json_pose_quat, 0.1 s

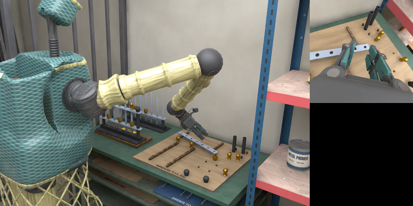R 717 -356 133, 55 -44 -71, -63 -77 -1, 37. Base. Camera -709 -1331 915, 69 65 -33, 69 -73 0
{"arm": {"position": [0.717, -0.356, 0.133], "rotation": [0.125, 0.871, -0.311, 0.359], "gripper": 0.037}, "base": [0.000, 0.000, 0.000]}

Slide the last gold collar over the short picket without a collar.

{"arm": {"position": [0.711, -0.405, 0.112], "rotation": [0.150, 0.848, -0.365, 0.353]}, "base": [0.000, 0.000, 0.001]}
